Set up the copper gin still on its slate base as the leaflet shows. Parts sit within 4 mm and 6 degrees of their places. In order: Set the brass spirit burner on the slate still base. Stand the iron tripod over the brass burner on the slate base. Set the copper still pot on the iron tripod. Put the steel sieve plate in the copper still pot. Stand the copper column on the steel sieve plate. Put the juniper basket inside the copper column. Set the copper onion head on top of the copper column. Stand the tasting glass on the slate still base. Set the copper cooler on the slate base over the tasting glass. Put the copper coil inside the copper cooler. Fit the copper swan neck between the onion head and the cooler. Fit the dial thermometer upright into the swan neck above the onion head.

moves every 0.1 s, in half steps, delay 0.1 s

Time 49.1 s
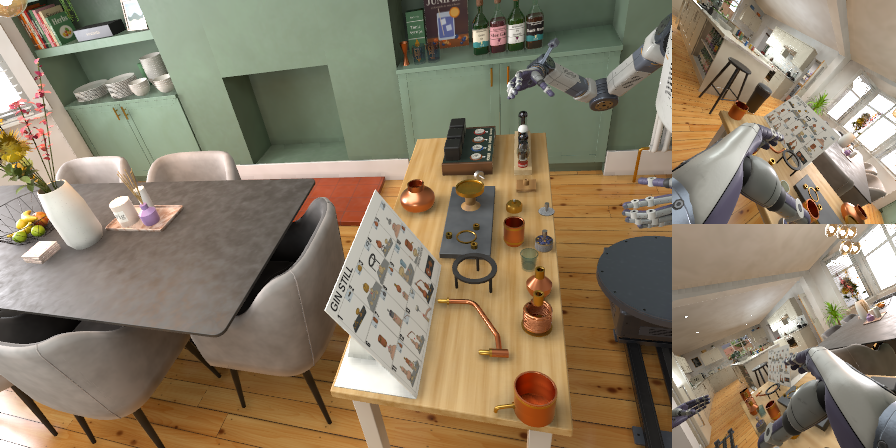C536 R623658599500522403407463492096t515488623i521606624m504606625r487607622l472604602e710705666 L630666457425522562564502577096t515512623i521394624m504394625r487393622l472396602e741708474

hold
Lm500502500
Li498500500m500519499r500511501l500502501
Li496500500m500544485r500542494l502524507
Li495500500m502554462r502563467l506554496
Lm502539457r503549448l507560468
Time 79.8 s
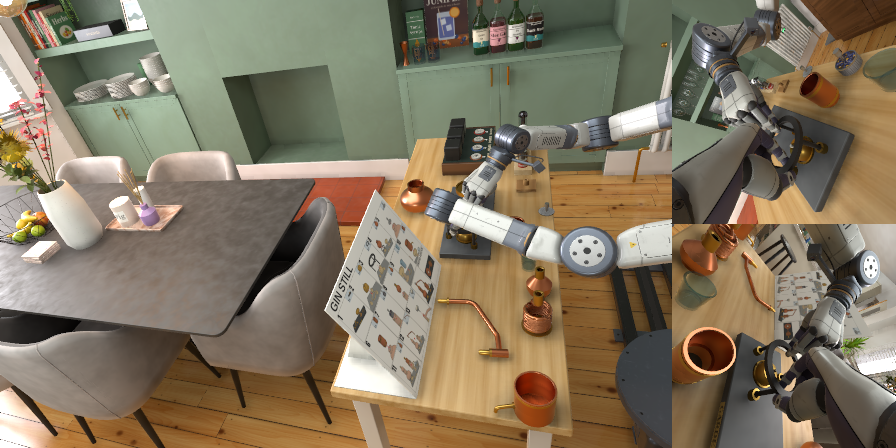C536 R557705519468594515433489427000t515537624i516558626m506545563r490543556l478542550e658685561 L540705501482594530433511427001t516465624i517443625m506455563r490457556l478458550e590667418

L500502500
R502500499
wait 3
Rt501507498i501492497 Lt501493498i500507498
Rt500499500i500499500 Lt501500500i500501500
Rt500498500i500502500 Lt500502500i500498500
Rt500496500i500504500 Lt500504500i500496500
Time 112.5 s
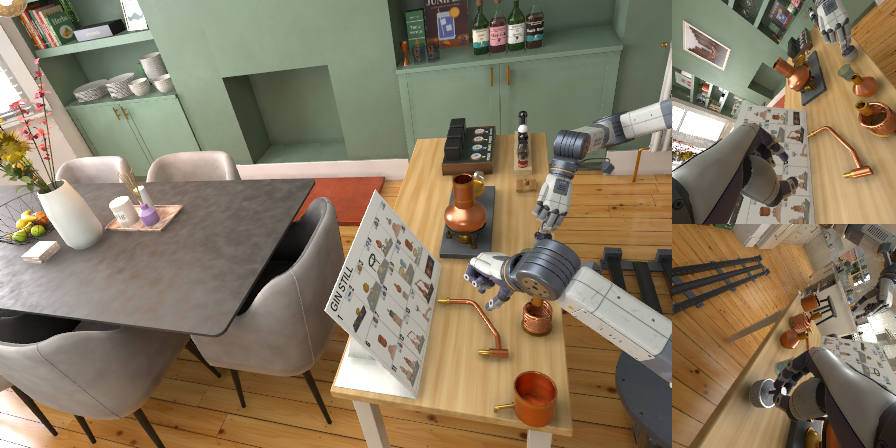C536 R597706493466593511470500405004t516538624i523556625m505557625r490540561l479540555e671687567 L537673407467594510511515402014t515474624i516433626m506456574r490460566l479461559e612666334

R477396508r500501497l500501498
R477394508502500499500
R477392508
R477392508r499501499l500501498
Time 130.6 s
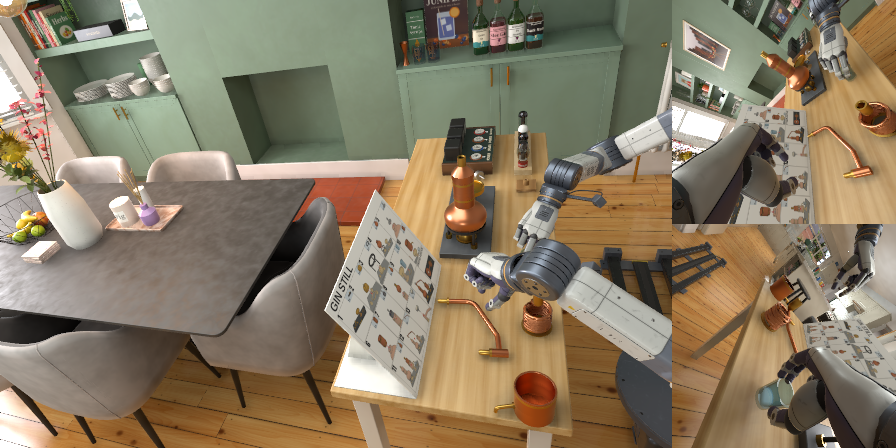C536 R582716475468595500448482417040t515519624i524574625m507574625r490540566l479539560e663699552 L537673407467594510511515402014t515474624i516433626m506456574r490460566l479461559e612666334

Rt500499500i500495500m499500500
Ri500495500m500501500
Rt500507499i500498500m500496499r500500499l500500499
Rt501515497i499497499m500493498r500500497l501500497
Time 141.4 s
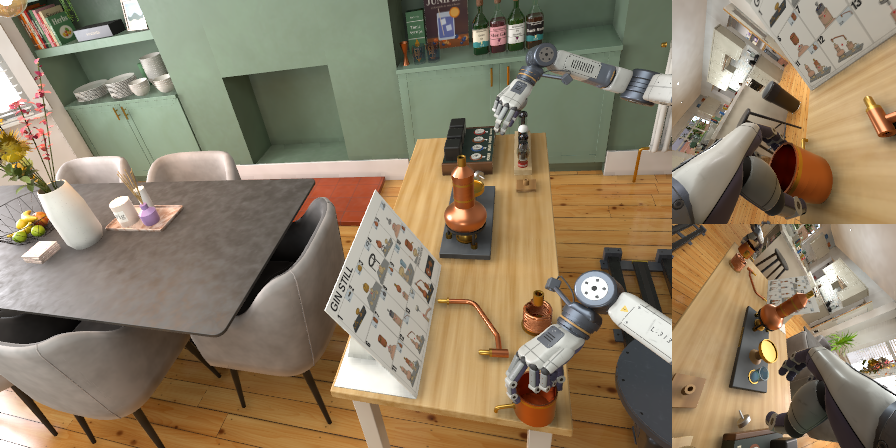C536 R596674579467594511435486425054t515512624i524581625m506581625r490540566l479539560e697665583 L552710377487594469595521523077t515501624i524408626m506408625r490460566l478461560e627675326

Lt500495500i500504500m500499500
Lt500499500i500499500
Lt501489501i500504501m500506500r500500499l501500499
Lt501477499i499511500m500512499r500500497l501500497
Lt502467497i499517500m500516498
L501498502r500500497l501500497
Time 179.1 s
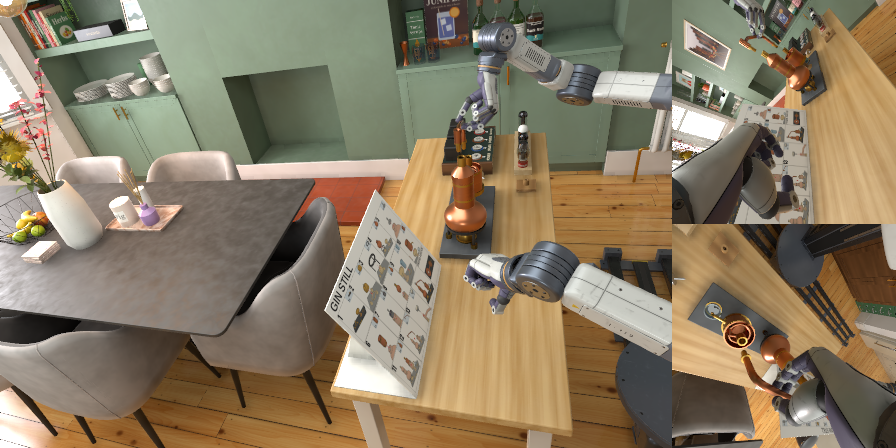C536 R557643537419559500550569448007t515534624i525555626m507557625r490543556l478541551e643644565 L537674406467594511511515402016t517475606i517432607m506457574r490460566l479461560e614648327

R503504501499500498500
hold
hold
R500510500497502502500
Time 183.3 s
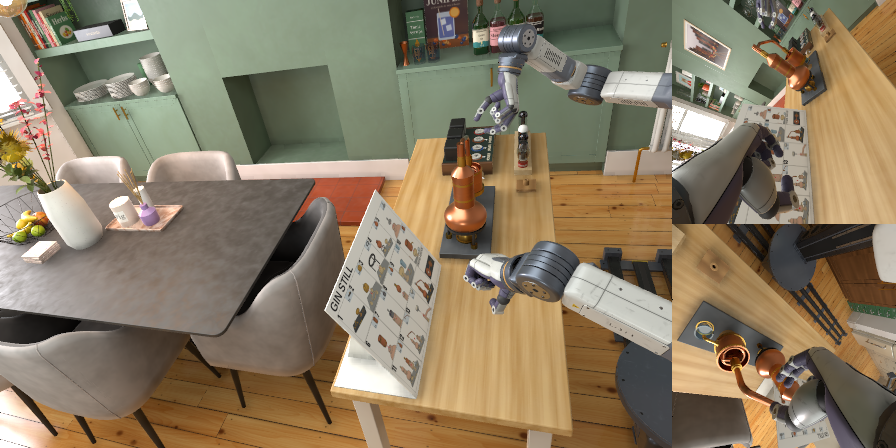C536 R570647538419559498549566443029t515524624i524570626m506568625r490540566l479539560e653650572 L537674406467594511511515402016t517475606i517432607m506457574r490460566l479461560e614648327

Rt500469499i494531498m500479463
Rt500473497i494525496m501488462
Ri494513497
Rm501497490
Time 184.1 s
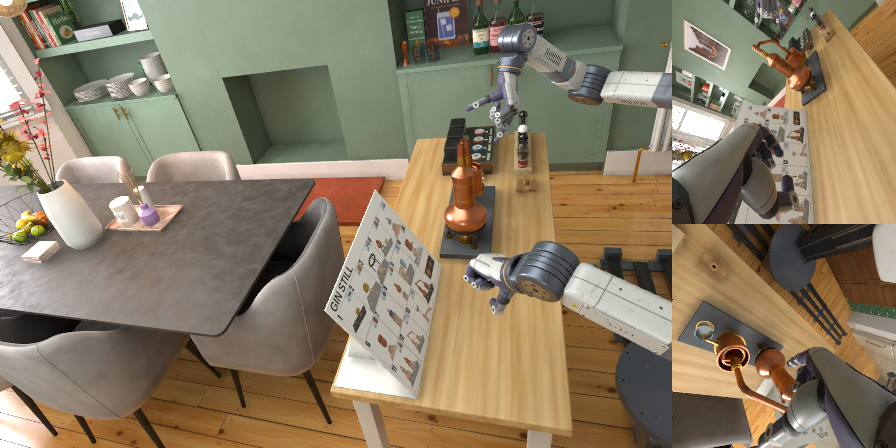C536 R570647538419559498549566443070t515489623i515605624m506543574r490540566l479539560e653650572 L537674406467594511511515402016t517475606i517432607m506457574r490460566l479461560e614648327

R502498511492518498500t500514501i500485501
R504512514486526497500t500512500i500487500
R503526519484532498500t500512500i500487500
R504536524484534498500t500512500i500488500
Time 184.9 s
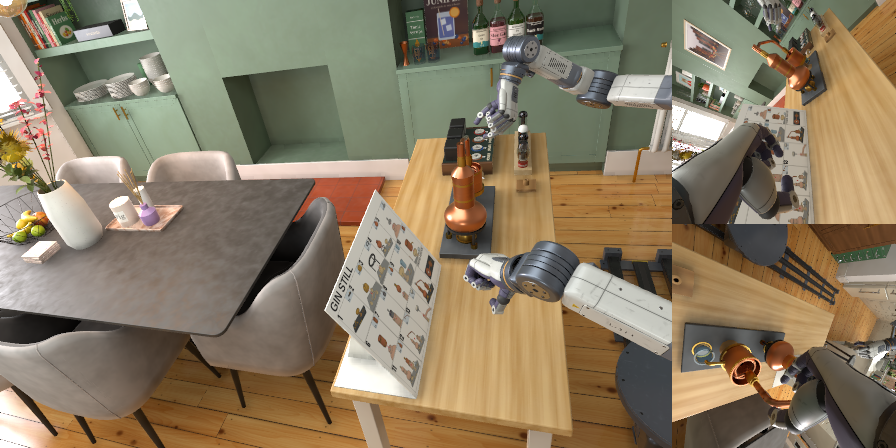C536 R571656547424563518523551417021t515520625i515568625m506543574r490540566l479539560e661656576 L537674406467594511511515402016t517475606i517432607m506457574r490460566l479461560e614648327

R506538527484534498500t500502499i500497499
R504538528484534498500t501508498i501490498m500500498r500500499l500501499
R504538528483536496500t500502500i500498500m500501500r500500501l500501500
R503538527483536496500t501509498i501493498m500500499r500500499l500500499
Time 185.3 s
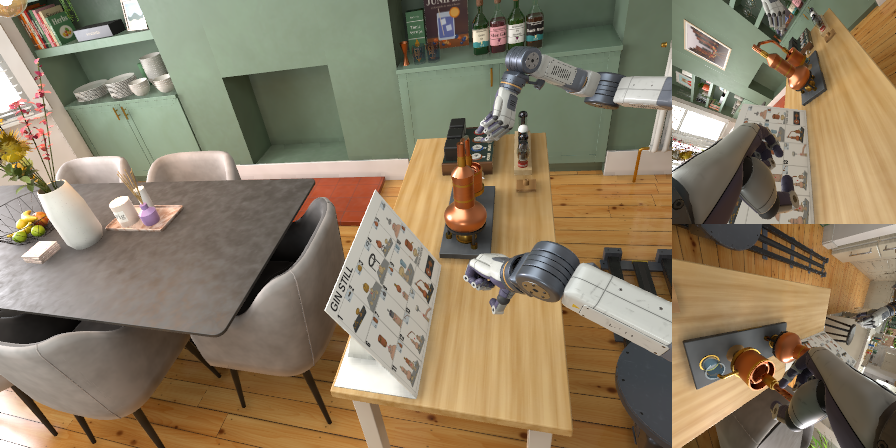C536 R572664553432567528502540409009t515528624i516560624m506543573r490540565l479539559e668660578 L537674406467594511511515402016t517475606i517432607m506457574r490460566l479461560e614648327

R505538526483534496500t500501501i499505501m500500501r500500501l500500501
R504538528484534498500m500500501
R504538528484534498500
R504538528483536496500
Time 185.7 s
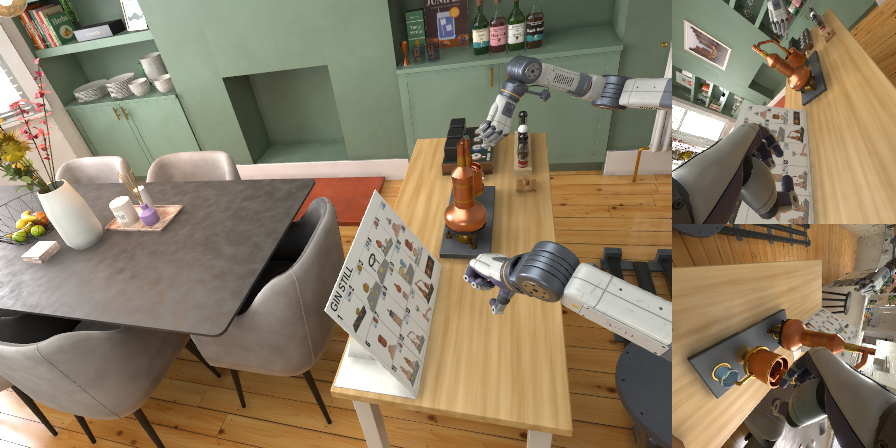C536 R574672559441572536479530407008t515530624i515563625m506544574r490540566l479539560e674663579 L537674406467594511511515402016t517475606i517432607m506457574r490460566l479461560e614648327

R504538528483534496500
R502538529483534496500
R504536528484534498500
R503534527484536498500
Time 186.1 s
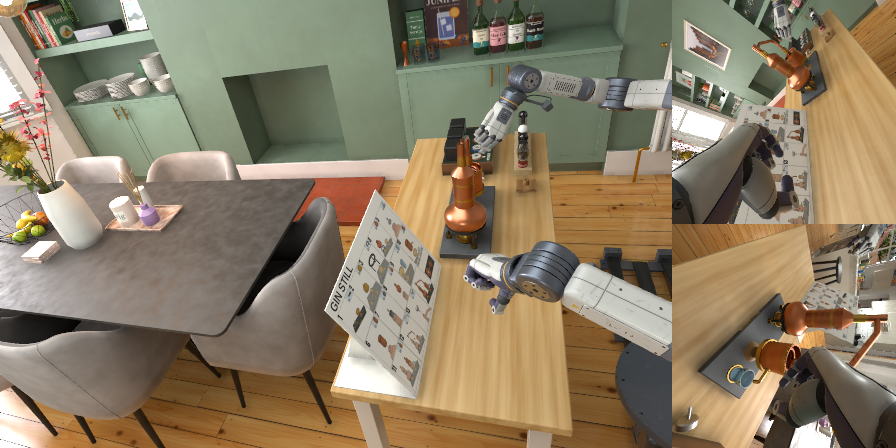C536 R575680565453578540457519412009t515530625i515564625m506544574r490540566l479539560e679666580 L537674406467594511511515402016t517475606i517432607m506457574r490460566l479461560e614648327

R503532522483536496500
R501528521483534496500
R501528521484534498500
R503528522484534498500
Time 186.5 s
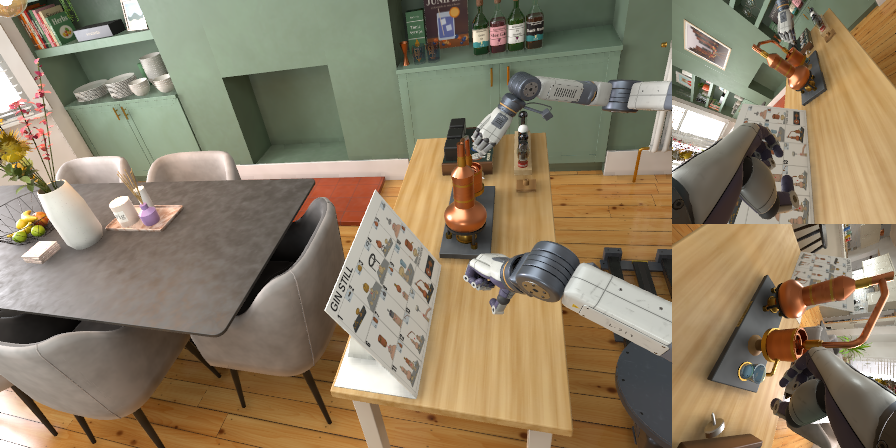C536 R576687570465584541437511423009t515530625i515564625m506544574r490540566l479539560e682668580 L537674406467594511511515402016t517475606i517432607m506457574r490460566l479461560e614648327

R502538529486532497500
R505554540486530497500
R506566546486528497500
R506566546486528497500
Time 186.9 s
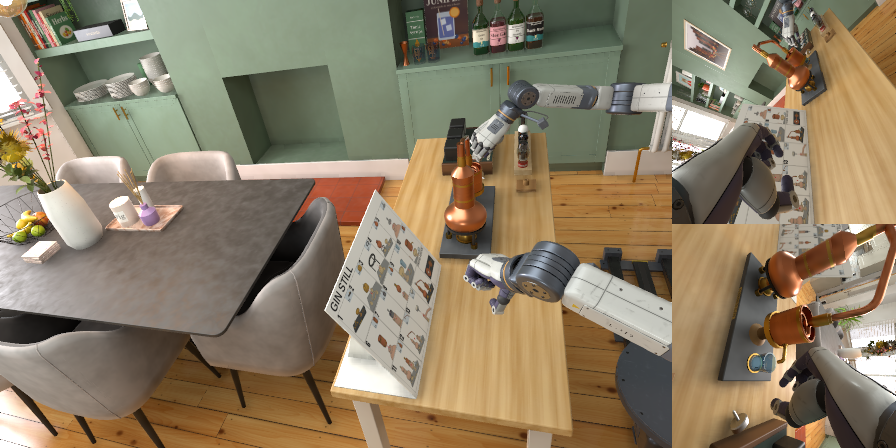C536 R577697577476589538421505439009t515530625i515564625m506544574r490540566l479539560e684670580 L537674406467594511511515402016t517475606i517432607m506457574r490460566l479461560e614648327

R506562542487528499500
R505556537487528499500
R505546533489524498500
R504536524492520498500
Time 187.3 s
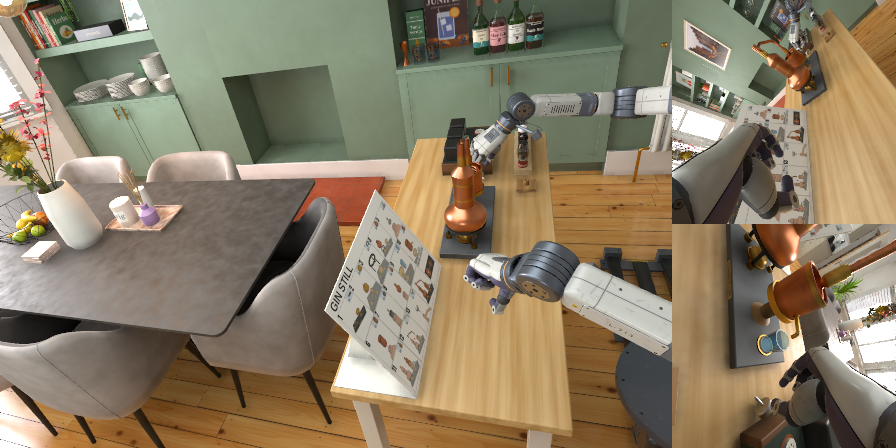C536 R579709585484593533410501456009t515530625i515564625m506544574r490540566l479539560e687674579 L537674406467594511511515402016t517475606i517432607m506457574r490460566l479461560e614648327

R501524516494512499500
hold
R501502502500502500500
hold
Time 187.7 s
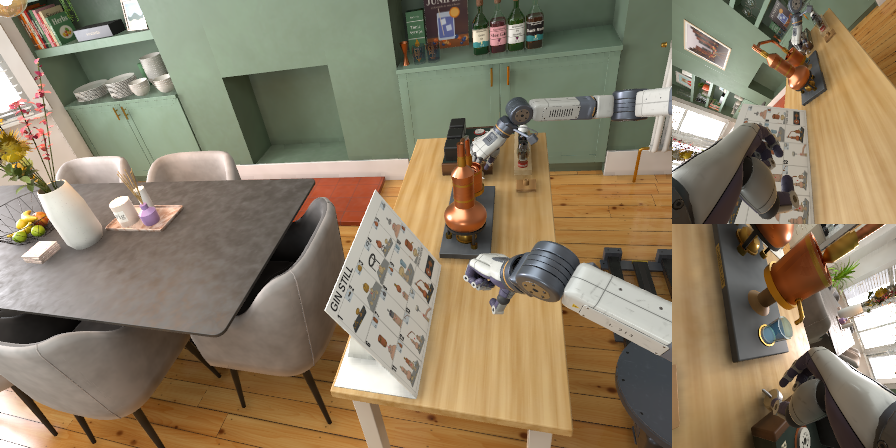C536 R579713588487594531407500462009t515530625i515564625m506544574r490540566l479539560e687675578 L537674406467594511511515402016t517475606i517432607m506457574r490460566l479461560e614648327

hold
hold
R499516503500498500500
R498530504
R496538505502498499500
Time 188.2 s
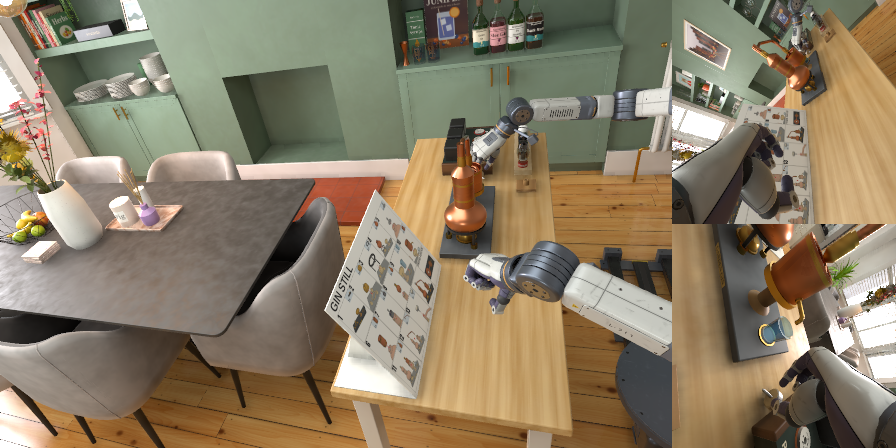C536 R579714588487594532407500463009t515530625i515564625m506544574r490540566l479539560e688676578 L537674406467594511511515402016t517475606i517432607m506457574r490460566l479461560e614648327

R497534507
R499522503
hold
R500500500
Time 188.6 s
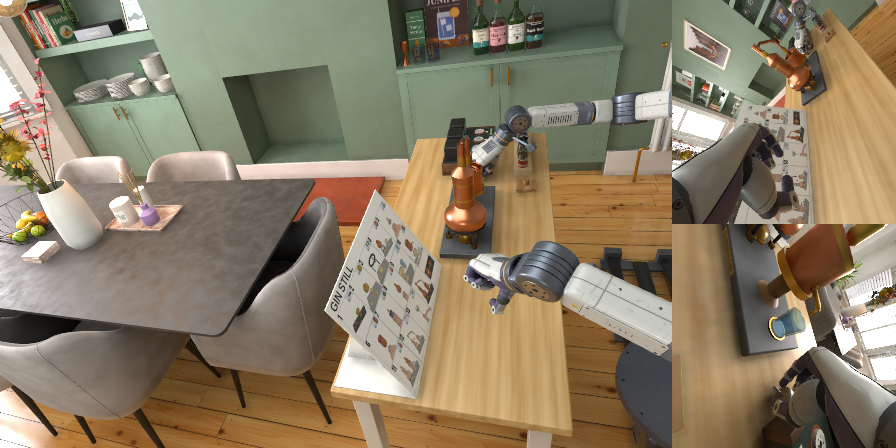C536 R579721589488594532408501462009t515530625i515564625m506544574r490540566l479539560e687678577 L537674406467594511511515402016t517475606i517432607m506457574r490460566l479461560e614648327

hold
Rt500506500i501495500
R500500500
Rt499506500i500495500
Rt500505500i500495500
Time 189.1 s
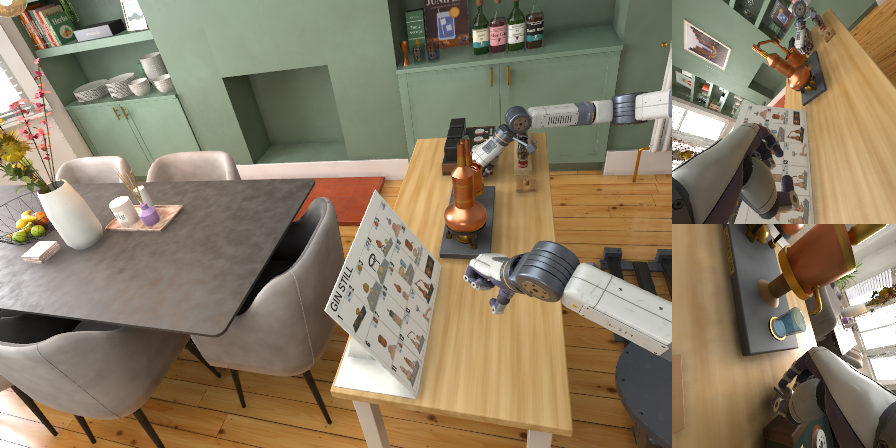C536 R579721589487594532408501462003t515534625i516560625m506544574r490540566l479539560e687678577 L537674406467594511511515402016t517475606i517432607m506457574r490460566l479461560e614648327

Rt500505500i500495500
Rt500505500i501495500
R502498499t500502499i500498499
R511490491t500506498i501494498m500500499r500500499l500500499
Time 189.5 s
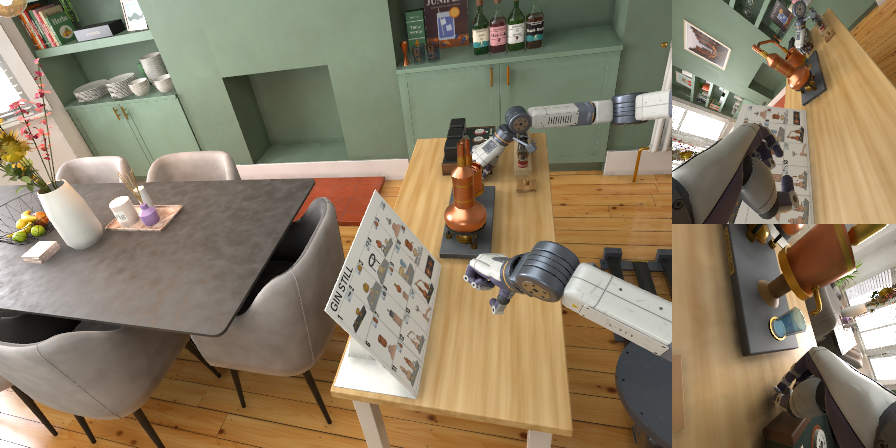C536 R579721589487594532408501462000t515538625i516556626m506544574r490540566l479539560e687678577 L537674406467594511511515402016t517475606i517432607m506457574r490460566l479461560e614648327

R522480479t501509496i502491496m500500497r500500497l500500497
R538478459l501500497
R549486447t501509497i501491497m500500497r500500497
R547500451m500500497r500500497l501501498
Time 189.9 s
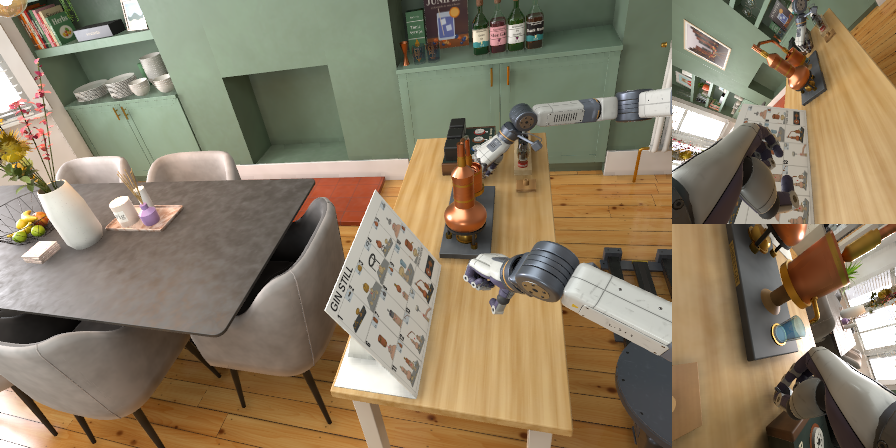C536 R583718585487594532408501462000t515539624i517555625m506544572r490540564l479540557e692676579 L537674406467594511511515402016t517475606i517432607m506457574r490460566l479461560e614648327

R534514464498500501500m500500497r500500497l500500498
R519520478m500500497r500500497l500500498
R508518490t502509497m500500497r500500497l500500498
R502510499
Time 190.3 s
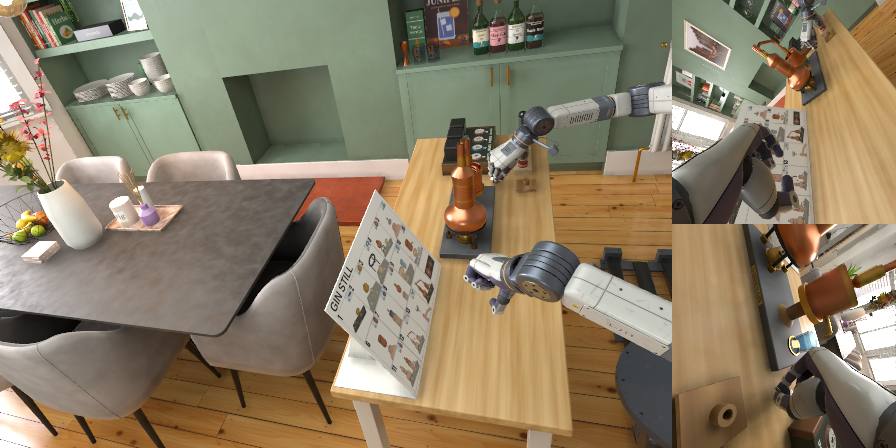C536 R590720576487594532408500462000t515539624i516555625m506544568r490540560l479540555e699674580 L537674406467594511511515402016t517475606i517432607m506457574r490460566l479461560e614648327

Rm500500497r500501497l500501498
hold
hold
R500500500t501504499i501496499
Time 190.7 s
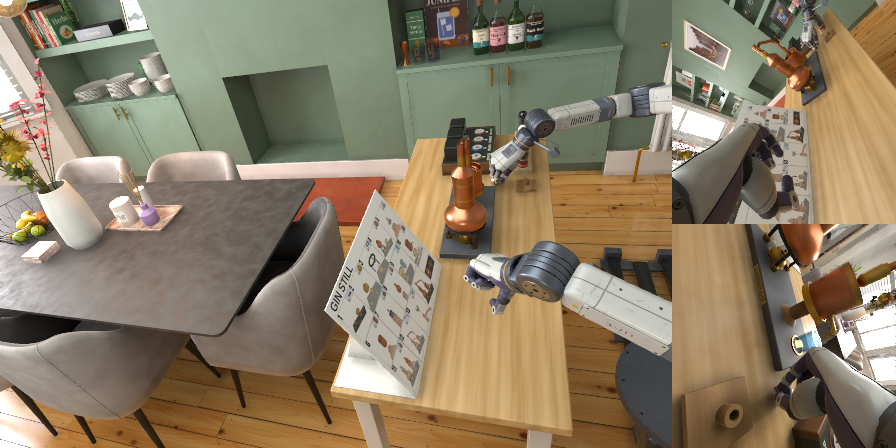C536 R591721576487594532408500462000t515539624i516555625m506544565r490541557l479541552e700674580 L537674406467594511511515402016t517475606i517432607m506457574r490460566l479461560e614648327

R500498500t499500500i500499500m500500501r500499501l500500501
Rt500498500i500502500
Rt500496500i499504500r500500501
Rt501490499i499510499m500500502r500500502l500500501
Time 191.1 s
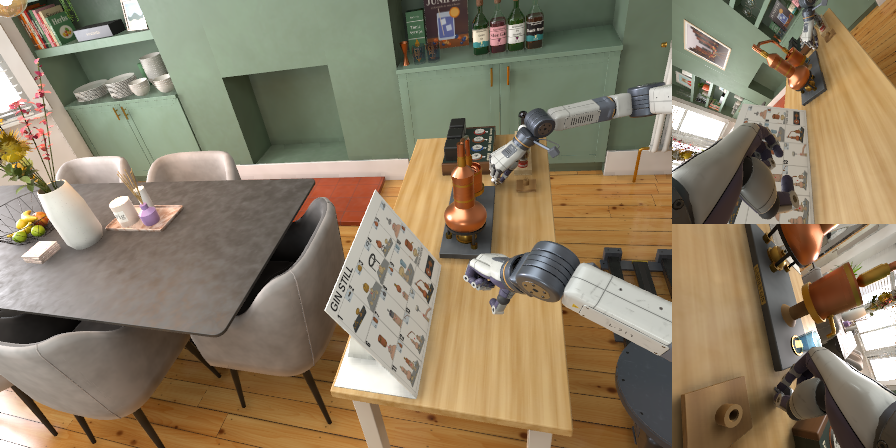C536 R591721576487594532408500462000t514538624i516556626m506544565r491540558l478541553e700674580 L537674406467594511511515402016t517475606i517432607m506457574r490460566l479461560e614648327

R500498500t501478500i499521500m500501504l501498503
R501484497t500481500m500501504r499501504
R501466494m500501504r499500504l500500502
R502448496496500498500m500499504r500500504l500500502
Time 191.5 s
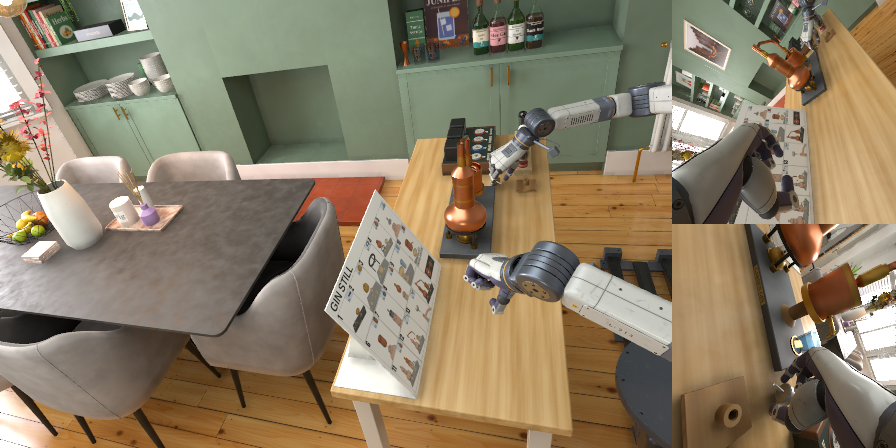C536 R591720576487594532408500462025t515519624i515575626m507545569r490540561l479539555e700674580 L537674406467594511511515402016t517475606i517432607m506457574r490460566l479461560e614648327

R500440500492500495500m500499504r500500502
R495458510484502494500m500499503r500500502l500500502
R491486520480502491500r500500502
R491508523481500493500l500500502
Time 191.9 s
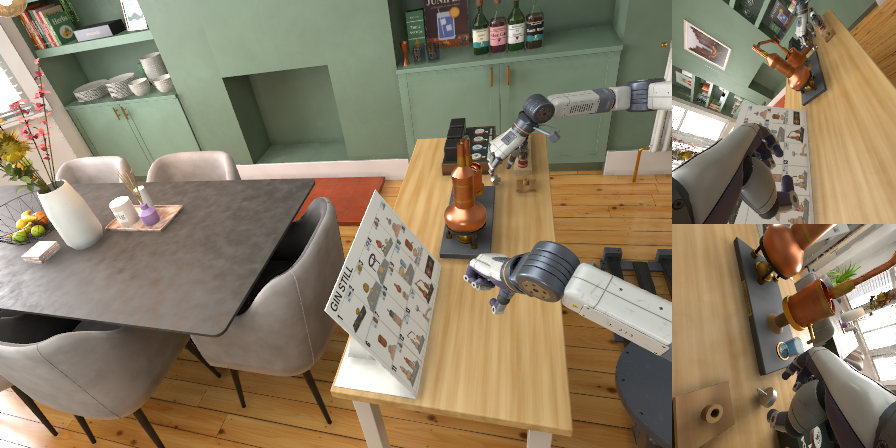C536 R591709576489596527407500462031t515515624i515578626m507544574r490541564l478539558e698671581 L537674406467594511511515402016t517475606i517432607m506457574r490460566l479461560e614648327

R493516514487500494500
R497514507
R499506503497500499500l501500500
hold
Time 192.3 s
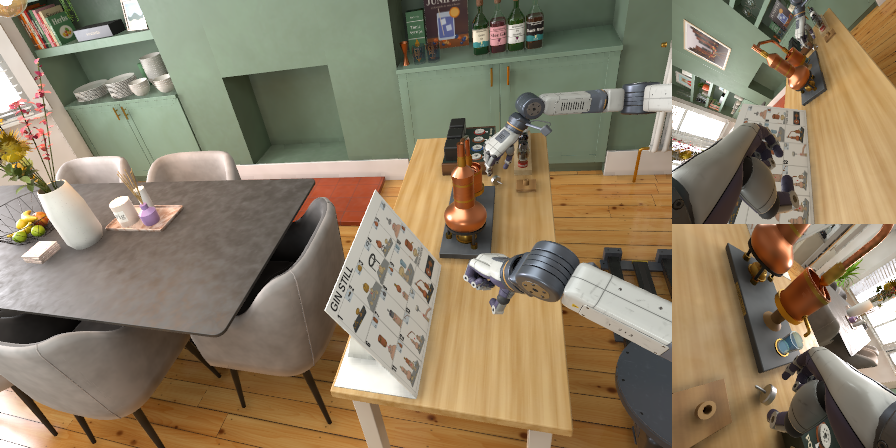C536 R589712579494598517407500462031t515515624i515578626m507544574r490540566l478539559e695672580 L537674406467594511511515402016t517475606i517432607m506457574r490460566l479461560e614648327

R500500500
hold
hold
hold
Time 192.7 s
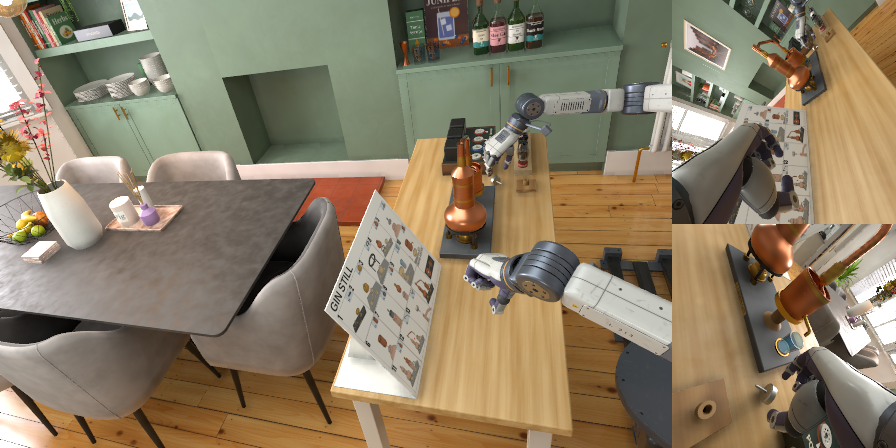C536 R589712579493598516407500462031t515515624i515578626m507544574r490540566l479539559e695672580 L537674406467594511511515402016t517475606i517432607m506457574r490460566l479461560e614648327

hold
hold
hold
hold
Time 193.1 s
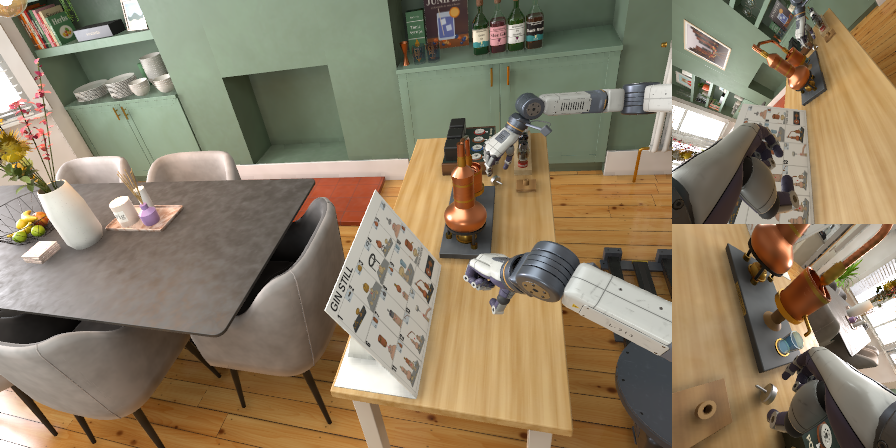C536 R589712579493598516407500462031t515515624i515578626m507544574r490540566l479539559e695672580 L537674406467594511511515402016t517475606i517432607m506457574r490460566l479461560e614648327

R500502500t500501500i500498499
R497508499500496500500t500504500i500496499m500500499
R496518501500492500500t501508499i501492499m500500497r500500497l500500498
R494530502500490500500t500502500i500498500m499500500r500499500l500499500
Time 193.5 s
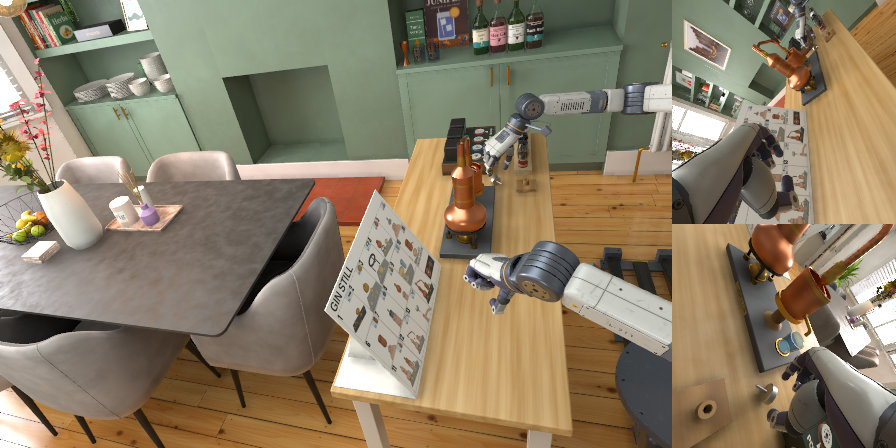C536 R589712579493598516408500461029t515516624i515576625m507544574r490540566l479539559e695673580 L537674406467594511511515402016t517475606i517432607m506457574r490460566l479461560e614648327

R495536503500492500500i500502501m500500501r500500501l500500501
R497536502t500497501m500500502
R498530501
R500518500
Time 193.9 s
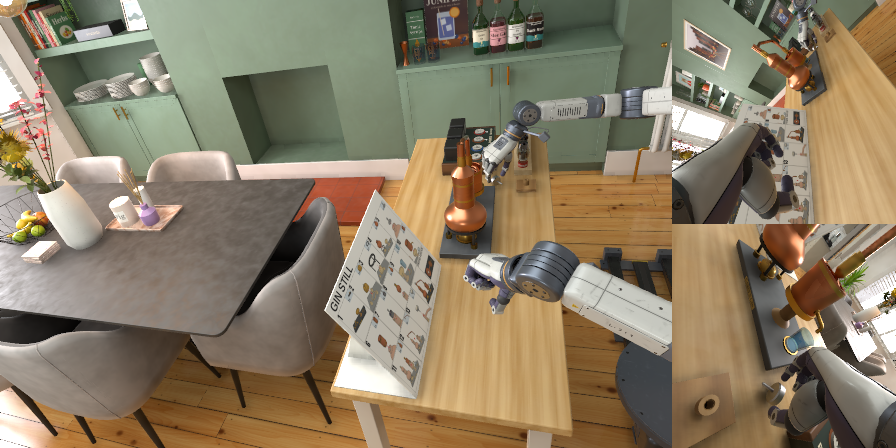C536 R588719579492598516410500456026t515519624i515575626m506544574r490540566l479539560e694675579 L537674406467594511511515402016t517475606i517432607m506457574r490460566l479461560e614648327

hold
hold
hold
Rt500507500i500494500
hold
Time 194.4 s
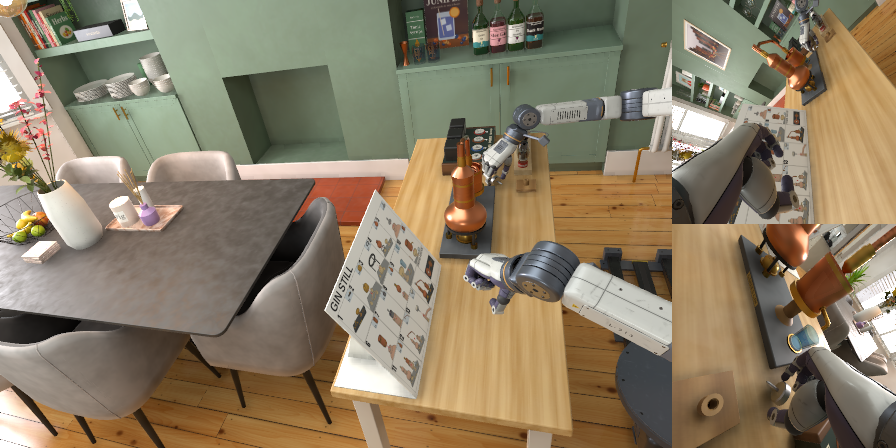C536 R588721579492598516410500456027t515518625i515575626m506544574r490540566l479539560e694676579 L537674406467594511511515402016t517475606i517432607m506457574r490460566l479461560e614648327

Rt500506500i500494500
Rt500505500i500494500
Rt500501499i500497499
Rt500506498i500494498m500500499r500500499l500500499
Rt501510497i501490497m500500497r500500497l500500497
Rt501513497i501489497l501500497
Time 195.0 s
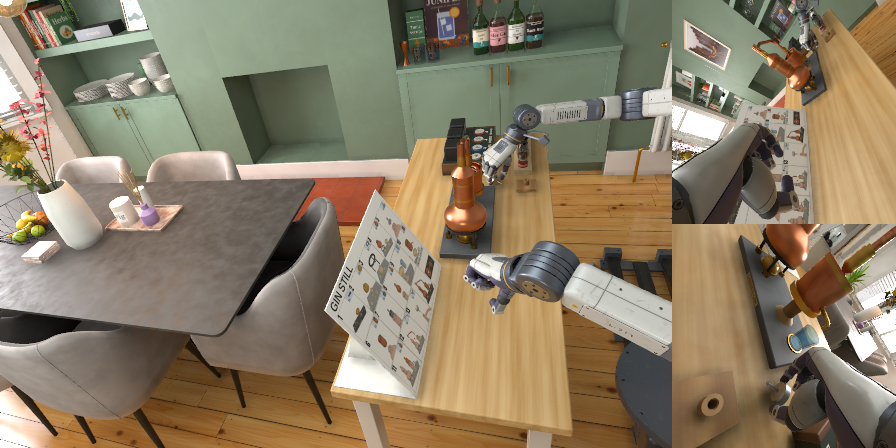C536 R588721579492598516410500456018t515524624i515569625m506544574r490540566l479539560e694676579 L537674406467594511511515402016t517475606i517432607m506457574r490460566l479461560e614648327

R500490500t501512498m500500497r500500497
R500472500503498501500m500500497r500500497l501501498e500482507
R499444498506496506500m500500497r500500497l500500498
R498420494511492514500m500500497r500500497l500500498
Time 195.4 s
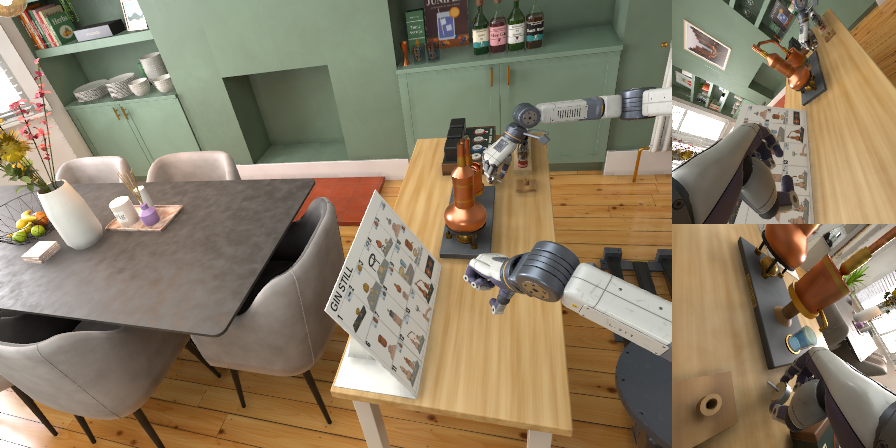C536 R588719579492598516410500456016t515525624i515568625m506544570r490540562l479540556e694675579 L537674406467594511511515402016t517475606i517432607m506457574r490460566l479461560e614648327

R497404485515490519500m500500497r500500497l500500498
R491396475515490519500
R488410470515490519500m500500497r500501497l500501498
R488432470519490521500
